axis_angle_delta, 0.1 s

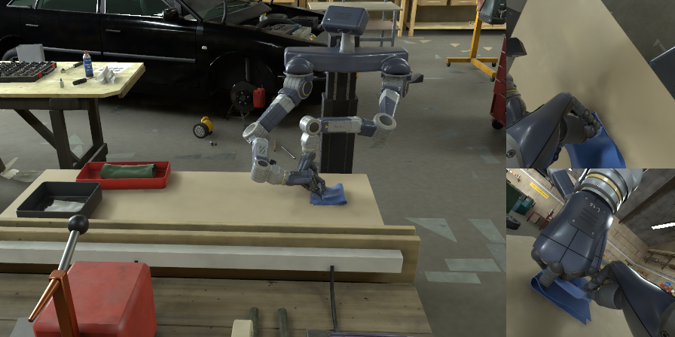R 544 -144 858, -1 60 -80, 0 80 60, 0, tips 12 51 123, 26 50 126, 6 64 124, -11 43 56, -22 42 51. L 449 -142 857, 3 60 -80, -17 79 58, 0, tips 11 -42 124, 24 -43 123, 7 -52 128, -10 -43 56, -22 -42 51. Base. Camera 2217 -292 1744, -90 -5 -43, -5 100 -1

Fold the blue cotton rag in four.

right position: 0.2 -0.3 -0.6; rotation: 0.70 -0.56 -0.44 1.1; thumb: 0.7 2.4 -1.2; index: -0.7 -1.8 -0.8; middle: 0.0 -1.0 -0.4; ring: 0.0 0.0 0.0; little: 0.1 0.0 0.0
left position: -0.2 -0.3 -0.6; rotation: 0.10 0.92 0.37 0.1; thumb: 0.7 -2.9 -1.4; index: -0.5 0.8 -0.4; middle: -0.3 1.9 -1.1; ring: 0.0 0.1 0.0; little: 0.0 0.0 0.0
base: 0.0 0.0 0.0
